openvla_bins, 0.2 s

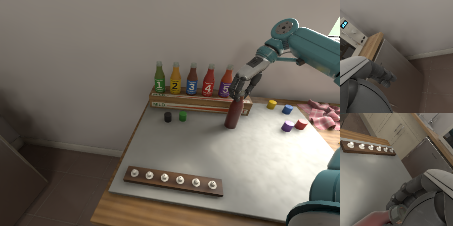R 252 -60 538, -5 79 61, -94 17 -30, 19, tips 15 29 124, 24 63 125, 7 63 125. L -486 153 7, 0 78 63, 58 51 -63, 96, tips 15 12 123, 21 -106 124, 4 -106 125. Base. Head -36 39. Camera 447, 0 -78 -63

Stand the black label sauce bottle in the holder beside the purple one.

128 120 121 128 135 134 10 128 128 128 128 128 128 128 128 128 128 128 128 128 128 128 255 128 128 128 128 128 128 128 128 128 128 128 128 128 128
